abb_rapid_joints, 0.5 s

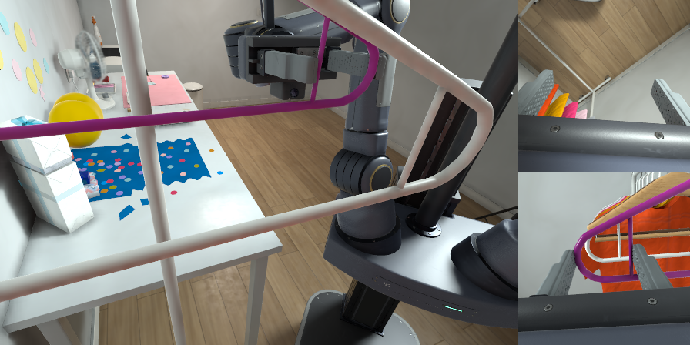R joints 38 -17 4 106 84 80 78, 399 -266 609, 70 70 13, 71 -70 0, 63. L joints 76 -20 77 71 0 114 0, 317 201 553, 0 0 -100, 0 100 0, 110. Torso joints 522. Camera 674 -239 667, -78 -28 -55, -37 92 7
T_ROB_R: MoveAbsJ [37.7,-16.5,3.7,106.1,84.1,79.5,77.6], vmax, fine, tool0;
T_ROB_R: g_MoveTo 63.2;
T_ROB_L: MoveAbsJ [75.8,-20.3,77.2,71.0,-0.4,113.9,0.4], vmax, fine, tool0;
T_ROB_L: g_MoveTo 110.0;
Set_torso [522.4];

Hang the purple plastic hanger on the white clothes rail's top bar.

T_ROB_R: MoveAbsJ [37.6,-16.8,2.7,109.9,84.4,80.1,73.9], vmax, fine, tool0;
T_ROB_R: g_MoveTo 53.2;
